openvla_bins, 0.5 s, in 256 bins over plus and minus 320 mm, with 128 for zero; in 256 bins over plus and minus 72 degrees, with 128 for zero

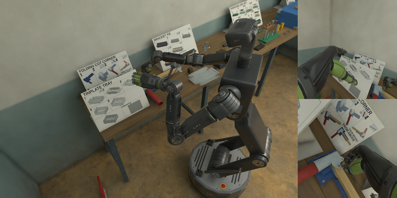R -18 -197 1682, 7 69 72, -89 -28 36, 7, tips 15 34 124, 21 60 125, 4 53 125, -13 51 122, -28 53 109. L -23 -120 1156, -25 -14 96, 94 20 28, 96, tips 15 12 123, 21 -106 124, 4 -106 125, -13 -107 122, -28 -104 102. Base. Camera 1172, -9 -71 -70

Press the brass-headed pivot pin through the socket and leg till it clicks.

127 129 130 128 128 128 0 128 128 128 128 128 128 128 128 128 128 128 128 128 128 128 128 128 128 128 128 128 255 128 128 128 128 128 128 128 128 128 128 128 128 128 128 128 128 128 128
